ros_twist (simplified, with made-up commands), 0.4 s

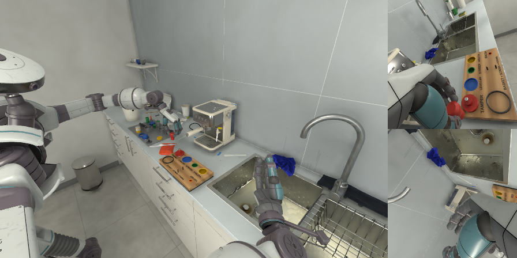R 682 -590 325, 52 48 70, 47 53 -71, 36, tips 21 30 153, 34 86 155, 9 86 155. L 719 67 168, -4 2 -100, -47 88 4, 27, tips 21 -33 153, 33 -81 154, 8 -80 154. Base. Camera 217 -811 696, 55 71 -45, 77 -63 -5

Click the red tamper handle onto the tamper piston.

right_twist: {linear: {x: 0.000, y: 0.000, z: 0.000}, angular: {x: 0.00, y: 0.00, z: 0.00}}
right_gripper: {position: 0.036}
right_thumb: {thumb_x: 0.000, thumb_y: 0.000, thumb_z: 0.000}
right_index: {index_x: 0.000, index_y: 0.000, index_z: 0.000}
right_middle: {middle_x: 0.000, middle_y: 0.000, middle_z: 0.000}
left_twist: {linear: {x: 0.010, y: -0.117, z: -0.069}, angular: {x: -0.01, y: 0.00, z: -0.28}}
left_gripper: {position: 0.012}
left_thumb: {thumb_x: 0.000, thumb_y: 0.000, thumb_z: 0.000}
left_index: {index_x: 0.000, index_y: 0.000, index_z: 0.000}
left_middle: {middle_x: 0.000, middle_y: 0.000, middle_z: 0.000}
cmd_vel: {linear: {x: 0.000, y: 0.000}, angular: {z: 0.000}}
